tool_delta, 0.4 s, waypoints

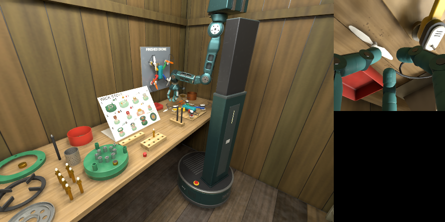R 57 466 1319, -14 97 -19, -29 -22 -93, 24, tips 0 -21 153, 17 10 152, -18 10 152. Base. Camera 1352, 0 40 92, 100 -1 0

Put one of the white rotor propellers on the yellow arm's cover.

R487484511490498555499i500501500m500500500 B500500500
